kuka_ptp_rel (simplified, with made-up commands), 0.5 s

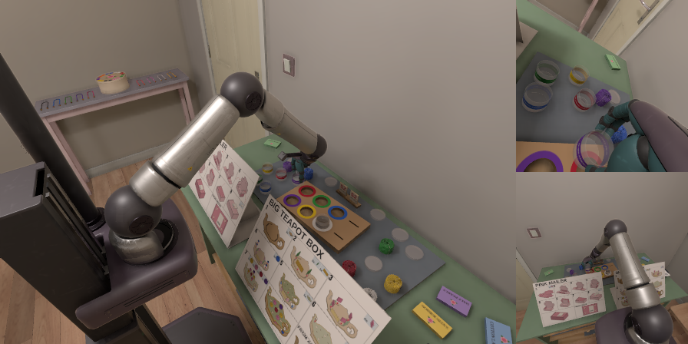R joints -5 60 0 75 55 42 -106, 637 163 113, 0 0 -100, 34 94 0, 42, tips 15 18 124, 24 76 126, 6 75 125, -10 43 56, -22 42 51. Torso joints 778. Base. Camera 113 -509 816, 36 70 -62, 86 -50 -7

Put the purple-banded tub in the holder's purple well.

PTP_REL {A1 3.35, A2 2.30, A3 1.19, A4 2.87, A5 -2.43, A6 3.86, A7 -12.80}
GRIP(27.2)
